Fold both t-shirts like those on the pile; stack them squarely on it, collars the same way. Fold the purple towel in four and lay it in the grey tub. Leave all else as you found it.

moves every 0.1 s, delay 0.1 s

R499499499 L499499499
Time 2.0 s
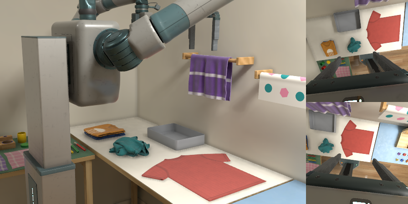C512 R553516609500600500555500416128e568456526 L488520683500600500555500417128e415468723

hold
R497501500501500501500
R494503502502501503500
R489505504503502506500
R485507506504503509500 L500499498
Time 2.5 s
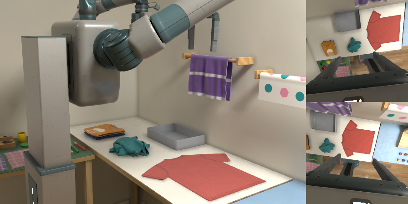C512 R551517610498600501554502416128e568456526 L488520683500600500555500417128e415468723

R480508509505504511500e506511499
R476509512506506514500e507512498
R471508515507507517500e508514497
R467507517508509520500e511519496
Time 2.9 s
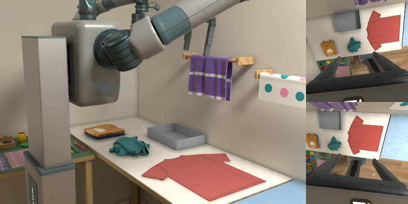C512 R545520614484598508548514414128e570460525 L488520683500600500555500417128e415468723

R464505519509511522500e512523495
R463502521509513525500e512525494
R462498522509514528500e512528494
R462492524508516530500e513530493
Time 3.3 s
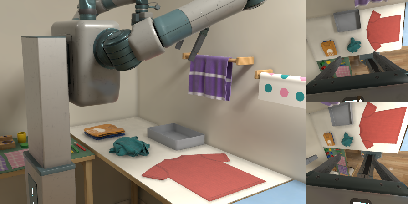C512 R532522621461590521530534411128e574466524 L488520683500600500555500417128e415468723

R464486526507519533500e513532492
R468481528506521535500e513534491
R476477529505524538500e512537489
R485473530504525540500e511538488
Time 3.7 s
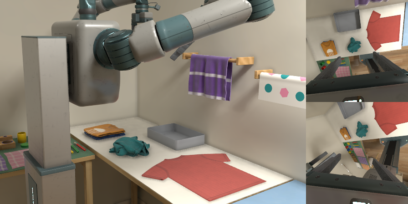C512 R520517631437567539493546411128e578476521 L488520683500600500555500417128e415468723

R495470531502527542500
R507470531499529543500
R519472531497530545500
R532478529495532546500
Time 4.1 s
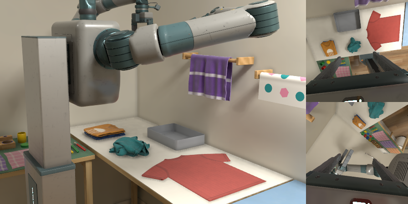C512 R519508642429532563445531422128e581488516 L488520683500600500555500417128e415468723

R545486527493533547500
R556496523491533547500
R565509518489533547500
R571523511487534547500
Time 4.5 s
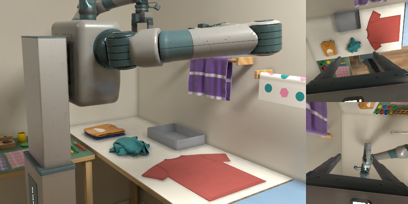C512 R535504651449504586415484450128e583502510 L488520683500600500555500417128e415468723

R574538504485534547500
R574553495484535546500e496535477
R571567486482534545500e494536480
R565579477480534544500
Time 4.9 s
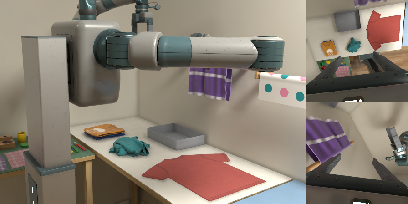C512 R561517653486502599428431492128e582513503 L488520683500600500555500417128e415468723

R556588467479533542500
R546596457478533540500e491530480
R535599448477532538500e491526479
R523599440476530536500e490523480
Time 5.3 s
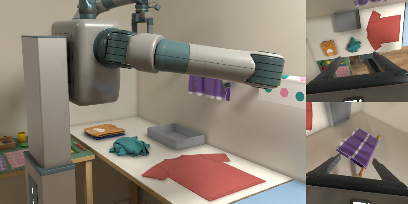C512 R581549641518529594476409533128e579524494 L488520683500600500555500417128e415468723

R511596433475529534500e490519480
R500591428474527531500e489519481
R490585425474526529500e490516483
R481577424474524526500e491513484
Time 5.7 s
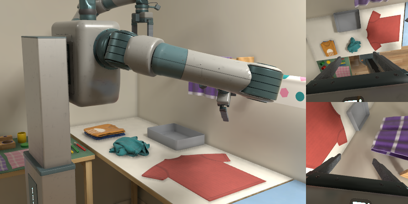C512 R585582618528564572528423557128e575532486 L488520683500600500555500417128e415468723

R476568424475522524500e491512485
R471558425476519521500e490512486
R469549427476517519500e491511487
R467540432478515517500e492508489
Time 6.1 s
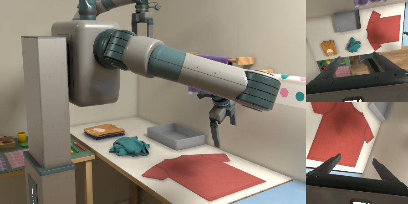C512 R577606591521588543562454564128e571537479 L488520683500600500555500417128e415469723

R468531437479513515500e494505491
R470524443481511513500e494505492
R473518450483509511500e495505494
R476513458485508509500e496505495
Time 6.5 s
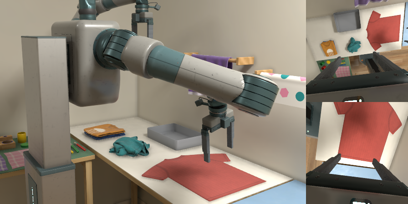C512 R566617569509598517578482560128e568539474 L488520683500600500555500417128e415468723

R479509465488506507500e497503497
R483505472490505505500e498503497
R487504479493503504500e498503498
R492502488
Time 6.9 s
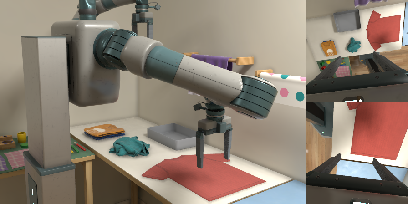C512 R559621557502600503583497555128e566540472 L488520683500600500555500417128e415468723

R496500494498501501500
hold
R499499500499500500500
hold
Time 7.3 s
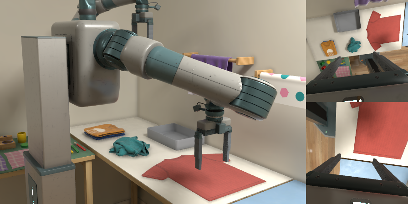C512 R557621555500600500584500554128e565541471 L488520683500600500555500417128e415468723

hold
R499501500500500500497 L499508494500503500497
R499502499500500500490 L500518488500507500491
R499505499 L501532480500512500500
